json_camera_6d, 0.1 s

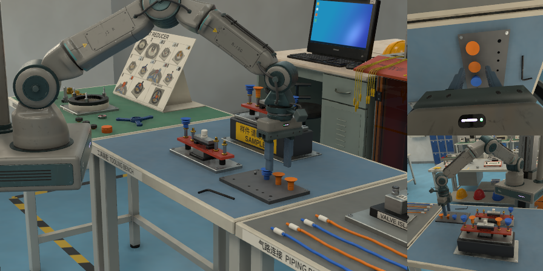R 189 72 1719, 0 97 25, -84 14 -53, 48. Base. Camera 591, 0 -96 -27
{"arm": {"position": [0.189, 0.072, 1.719], "rotation": [0.548, 0.213, -0.809, -0.836, 0.135, -0.531], "gripper": 0.048}, "base": [0.000, 0.000, 0.000]}

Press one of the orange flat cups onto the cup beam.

{"arm": {"position": [0.189, 0.072, 1.720], "rotation": [0.548, 0.211, -0.809, -0.836, 0.137, -0.531], "gripper": 0.048}, "base": [0.000, 0.000, 0.000]}
